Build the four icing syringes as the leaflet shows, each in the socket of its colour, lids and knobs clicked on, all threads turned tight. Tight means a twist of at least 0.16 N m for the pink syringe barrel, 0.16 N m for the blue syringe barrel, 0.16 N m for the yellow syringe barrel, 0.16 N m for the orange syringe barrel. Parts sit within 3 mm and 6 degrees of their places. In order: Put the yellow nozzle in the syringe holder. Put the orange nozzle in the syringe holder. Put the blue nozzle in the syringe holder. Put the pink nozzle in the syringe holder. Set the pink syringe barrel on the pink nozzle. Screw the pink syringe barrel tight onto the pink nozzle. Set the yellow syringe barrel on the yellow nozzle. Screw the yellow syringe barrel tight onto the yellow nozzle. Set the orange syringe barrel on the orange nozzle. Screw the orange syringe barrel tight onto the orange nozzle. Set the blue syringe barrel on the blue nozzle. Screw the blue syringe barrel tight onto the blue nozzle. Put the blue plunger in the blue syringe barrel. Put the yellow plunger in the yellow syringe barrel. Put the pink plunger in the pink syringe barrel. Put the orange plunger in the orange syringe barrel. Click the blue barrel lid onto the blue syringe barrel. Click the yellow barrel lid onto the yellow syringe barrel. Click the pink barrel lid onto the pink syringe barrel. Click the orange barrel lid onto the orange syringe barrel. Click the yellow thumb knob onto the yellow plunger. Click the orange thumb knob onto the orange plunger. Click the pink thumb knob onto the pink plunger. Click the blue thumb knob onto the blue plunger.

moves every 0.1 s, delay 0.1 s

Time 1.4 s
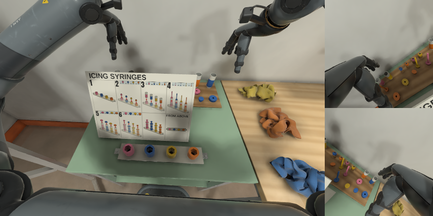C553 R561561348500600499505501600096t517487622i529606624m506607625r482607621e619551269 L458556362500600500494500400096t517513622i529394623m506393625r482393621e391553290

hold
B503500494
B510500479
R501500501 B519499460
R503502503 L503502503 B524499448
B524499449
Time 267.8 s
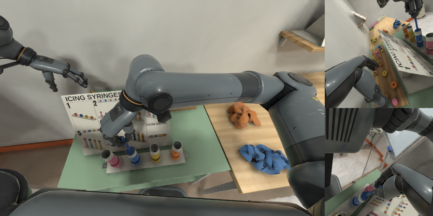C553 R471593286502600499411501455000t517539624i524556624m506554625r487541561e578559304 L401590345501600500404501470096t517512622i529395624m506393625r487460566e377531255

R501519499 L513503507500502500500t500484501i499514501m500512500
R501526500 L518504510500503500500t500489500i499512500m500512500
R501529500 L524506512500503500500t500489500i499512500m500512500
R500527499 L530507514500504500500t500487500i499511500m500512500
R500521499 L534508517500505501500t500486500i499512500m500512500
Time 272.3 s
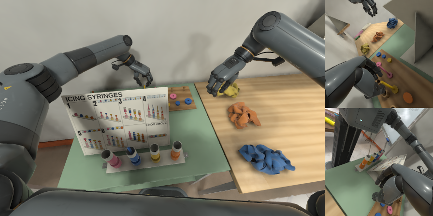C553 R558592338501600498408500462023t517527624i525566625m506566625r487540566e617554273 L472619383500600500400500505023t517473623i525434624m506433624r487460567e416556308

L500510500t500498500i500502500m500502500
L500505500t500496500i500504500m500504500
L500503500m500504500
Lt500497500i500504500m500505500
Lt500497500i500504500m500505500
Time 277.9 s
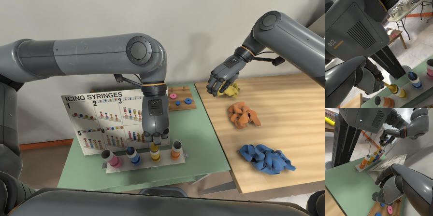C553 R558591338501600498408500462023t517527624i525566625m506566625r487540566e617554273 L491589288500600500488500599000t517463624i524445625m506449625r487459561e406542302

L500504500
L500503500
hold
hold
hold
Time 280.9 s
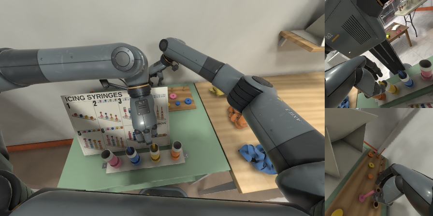C553 R491617379502600499400502505023t517527624i525566625m506566625r487540566e561564307 L477592297500600500462500592022t517473624i525434625m506434624r487459567e390540288

L460485526499478501500
L460486526499478501500
L459487526500477501500
L458488526500477501500
L458488526500477500500
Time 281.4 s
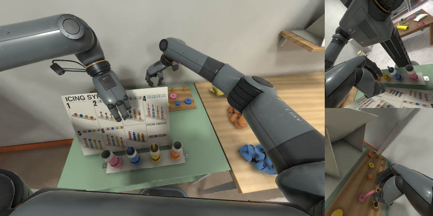C553 R491617379502600499400502505023t517527624i525566625m506566625r487540566e561564307 L454584311500600499426500568022t517473624i525434625m506434624r487459567e380532267

L459487526500478500500
L459488526500478501500
L459488526500477501500
L460489526500477501500
L459490526500477501500
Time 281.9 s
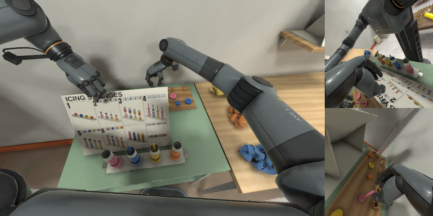C553 R491617379502600499400502505023t517527624i525566625m506566625r487540566e561564307 L434578324500600499406501534022t517473624i525434625m506434624r487459567e377529256

L458492527501477500500
L458496527501477500500
L458500526500477501500
L460508525500478501500
L464517523501480501500
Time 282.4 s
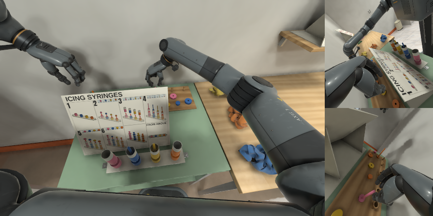C553 R491617379502600499400502505023t517527624i525566625m506566625r487540566e561564307 L411575339501600499400501491022t517473624i525434625m506434624r487459567e377529254

L473525517501485500500
L483528511500491500500
L492525506500496501500
L498518502501498501500
R500500499 L501509500
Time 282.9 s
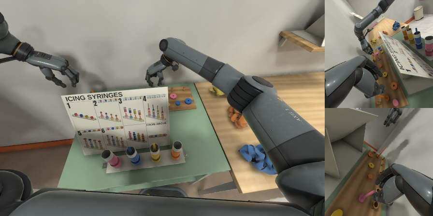C553 R491617379502600499400502505023t517527624i525566625m506566625r487540566e561564307 L401588346501600499404500471022t517473624i525434625m506434624r487459567e377532255

hold
hold
hold
R500505500 L500503505500502500500
R500510499 L500508511500505500500
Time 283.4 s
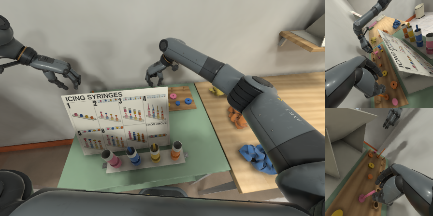C553 R490617379502600499400502505023t517527624i525566625m506566625r487540566e561564307 L401590346500600500404500471022t517473624i525434625m506434624r487459567e376532256

R500514500 L500515520500508500500e505510528
R501516501 L500521528500511500500e509515539
R501514501 L500526537500514500500e515526550
R500510500t500505500i500497500m500497500 L499533540500516500500e524531557
R499507499t500507500i500495500m500494500 L500534536500514501500
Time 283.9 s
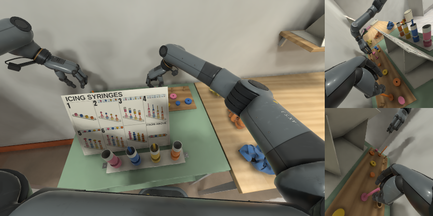C553 R491625379502600499400502505023t517527624i525566625m506566625r487540566e560568306 L400600361501600500400501491022t517472624i525434625m506434624r487459567e384544279

R500504500t500507500i500495500 L501530528500511501500
Rt500507500i500495500m500494500 L501523516501507501500
Rt500506500i500495500m500494500 L500517507501503501500
Rt500507500i500495500m500494500 L499510502
R500499499t500505499i499495500m500494499 L500505500
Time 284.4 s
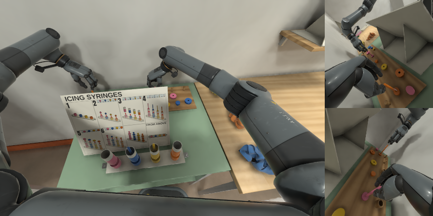C553 R490626379502600499400502505004t517538624i525558625m506557625r487540566e559568306 L400613372501600500400501506022t517472624i525434625m506434624r487459567e394552293

Rt500503499i500497500m500497499 L500502500
Rt500507498i500497499r500500499
Rr500500497 L500500500
Rt501507498m500498499
Rr500500497
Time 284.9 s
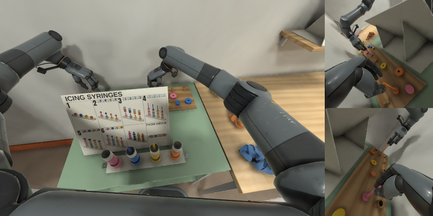C553 R491625379502600499400502505000t516540624i524557625m506555625r487541564e559568306 L400614372500600501400500505022t517472624i525434625m506434624r487459567e394552293

R500499500r500500497
R500494500
R500486499
R500475499
R500465499e505484503
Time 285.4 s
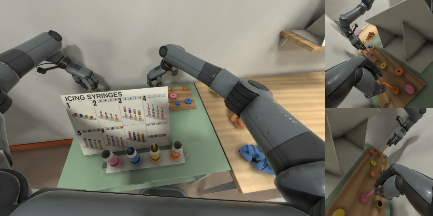C553 R490620379502600499400502505000t517540624i524557625m506555625r487540561e561565307 L400614372501600500400500505022t517472624i525434625m506434624r487459567e394552293

R499453498e507477503
R498444496e507473503
R498439493
R497438491
R494439487
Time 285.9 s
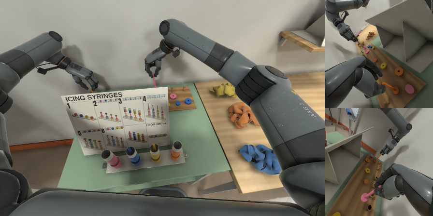C553 R490594377502600499400502505000t517540624i524557625m506555625r487540561e564553308 L400615372501600500400501505022t517472624i525434625m506434624r487459567e394552293

R493440483e503472500
R490443478e505473497
R488446472e505476497
R484454463e506482497
R481463456e510485495
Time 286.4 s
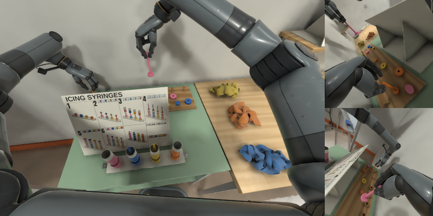C553 R483561363502600499400502506000t517540624i524557625m506555625r487540561e567540307 L400615372501600500400501505022t517472624i525434625m506434624r487459567e394552293

R479477450
R477488446
R476500444
R476509444e508502498
R476515445e504501499
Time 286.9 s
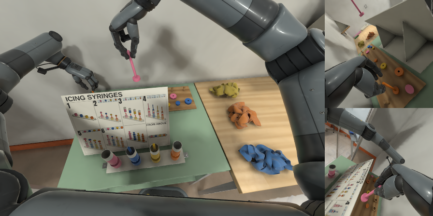C553 R472555337502600500400502506000t517540624i524557625m506555625r487540561e572537306 L400614372501600500400501505022t517472624i525434625m506434624r487459567e394552293

R476517445e500500500
R476520445
R476521445
R477523446
R478525448
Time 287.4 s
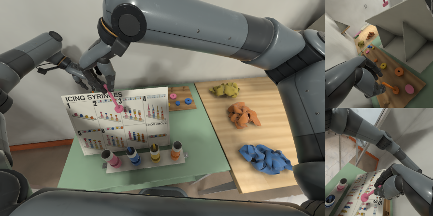C553 R458565307502600500400502506000t517540624i524557625m506555625r487540561e568537307 L400615372501600501400500505022t517472624i525434625m506434624r487459567e394552293

R479529452
R481532457
R486533467
R491532478e489509502
R496525489
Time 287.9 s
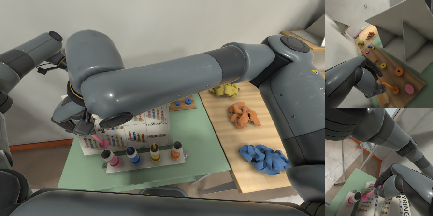C553 R448584284502600500400502506000t517540624i524557625m506555625r487540561e558541308 L400615372501600501400500505022t517472624i525434625m506434624r487459567e394552293

R500517496
R501510500
R500505501t500505498i500496498r500501499
R500502500
hold
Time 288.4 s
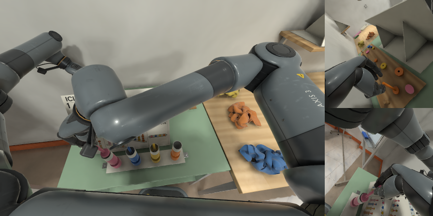C553 R448589283502600500400502506000t517540624i524557625m506555625r487541560e558543308 L400614372500600501400500505022t517472624i525434625m506434624r487459567e394552293

hold
hold
R499500500
R497502500
R497503500
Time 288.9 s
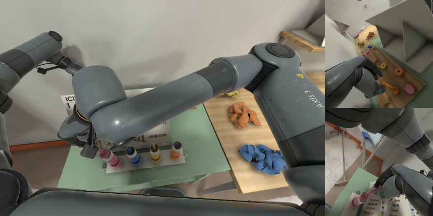C553 R447589283502600500400502506000t516540624i524556624m506555625r487541560e557544308 L400614372500600501400500505022t517472624i525434625m506434624r487459567e394552293

R499504500
R500504500
R500504499
R500504499
R500505499
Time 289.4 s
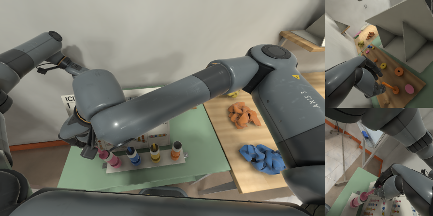C553 R447592283502600500400502506000t516540624i524556624m506555625r487541560e557545309 L400614372500600501400500505022t517472624i525434625m506434624r487459567e394552293

R500504500
R500498500
hold
hold
hold
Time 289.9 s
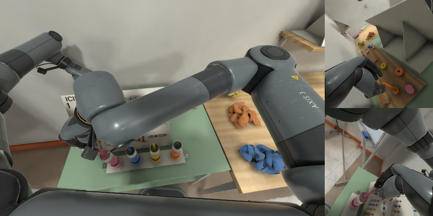C553 R447592283502600500400502506000t516540624i524556624m506555625r487541560e557545309 L400614372501600501400500505022t517472624i525434625m506434624r487459567e394552293

hold
hold
hold
R500497499t502505498i500498499m500497498
R500493498
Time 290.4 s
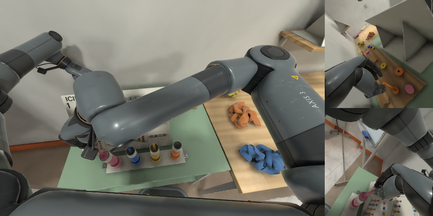C553 R447591283502600500400502506000t516540624i524556624m506555625r487541560e557545309 L400614372501600501400500505022t517472624i525434625m506434624r487459567e394552293

R501493498
R501496499
hold
hold
hold
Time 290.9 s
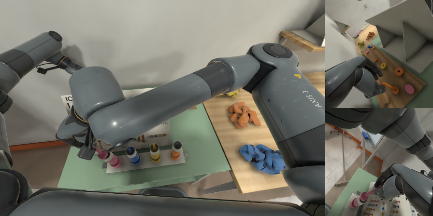C553 R447589283502600500400502506000t517540623i524557624m506554624r487541560e557544309 L400614372501600501400500505022t517472624i525434625m506434624r487459567e394552293

R500500501
R501501503
R502502505
R502503504
R501504502
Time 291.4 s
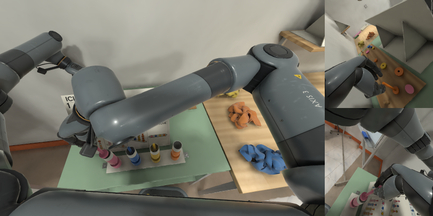C553 R447590284502600500400502506000t517540623i524557624m506554624r487541560e558544309 L400614372501600501400500505022t517472624i525434625m506434624r487459567e394552293

R500504500
R500504499
R500504499t500505499i500496499
R500504500
R500503500
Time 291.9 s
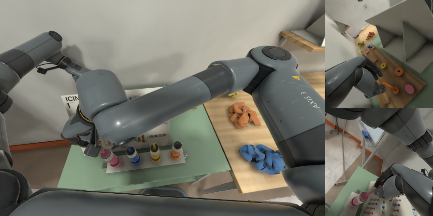C553 R447592284502600500400502506000t517540624i524557624m506554624r487541560e558546309 L400614372501600501400500505022t517472624i525434625m506434624r487459567e394552293

hold
hold
hold
R501505499 L500504500
R501511499 L500510500
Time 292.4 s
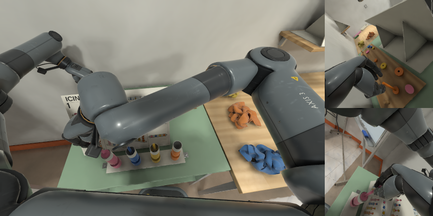C553 R448594284502600500400502506000t517540624i524556624m506554624r487541560e558546309 L400616372501600501400501505022t517472624i525434625m506434624r487459567e394552293

R501520499 L501514500
R502527498 L501516500
R503529497 L500513500
R503527497 L500509500t500497500i500504500m500502500
R502520498500500501500 L500506500t500494500i499506500m500505500
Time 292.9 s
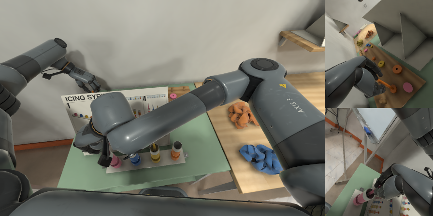C553 R449608283502600500400502506000t517540624i524556624m506554624r487541560e558554308 L400622372501600500400501505019t517471624i525436625m506435624r487459567e395556294

R501513499 Li499506500
R501508500 L500501500t500495500i499506500m500505500
R501505500t500504499i500498500m500499500 Lt500495500i499506500m500505500
Rt500501500i500499500 Lt500495500i499506500m500505500
Rt500499500i500501500m500501500 Lt500495500i499506499m500505500
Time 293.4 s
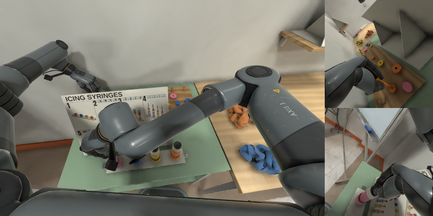C553 R449611283501600500400501506000t517539624i524557625m506554625r487541560e559557308 L400623372501600501400501505004t517464624i524444625m506442625r487459567e395557294

Rt500499500 Lt500500499i500502499m500505500
Rt500498500i500502500m500502500 Lm500503500
Rt500497500i500503500m500503500 Lt501494498i500503499m500501499r500500499
R500499500t500493500i501506500m500507500r500500501 Lr500500497
R500494500t500490500i501510500m500510500r500499504
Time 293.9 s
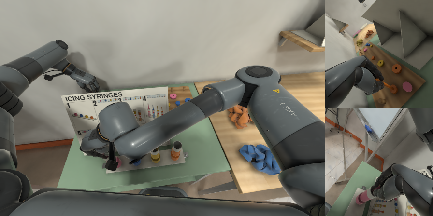C553 R449611283501600500400501506008t517535624i525561625m506558624r487541560e559557308 L400623372501600501400501505000t517462623i524447625m506445625r487459566e395557294

R500487500t500498499i500501500m500502500r500499505 L500498500r500500497
R501476500t500496499i500503500m500504500r500499504 L500493500t500496499m500502499r500500497
R503466502t500492500i501507500m500508500r500500503e504476501 L500486499
R511459511500501500500t500486500i501514500m500514500 L501475499
R521457520500502499500t500485500i501515500m500515500 L502464499
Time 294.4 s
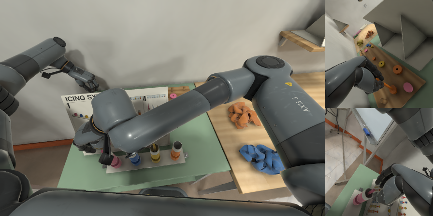C553 R452594286501600500400501507038t517521624i526575625m506574624r487540566e562548308 L400615372501600501400500505000t517462623i524447625m506444625r487459561e394554293

R530462530500503500500i501508500 L503452498500499500500e492477493
R537469537500504500500t500494500 L505443497
R541477541500505499500 L507438495500498500500
R542483542500505499500 L509438493500497500500
R542488543500505500500 L512439491500496500500
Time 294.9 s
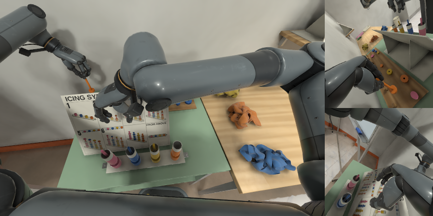C553 R473580307501600500401501515052t517512624i527581625m506581624r487540567e584541302 L404583369500600501400500501000t517462623i524447625m506444625r487459561e389541287

R543491544500505500500 L516441489499495499500e495475486
R543493544499504499500 L522444485499494499500e493477482
R543495544499504499500 L528449481500493500500e490483479
R543495544500505499500 L534456476500492500500e490484477
R543495544501505499500 L539464471500492499500
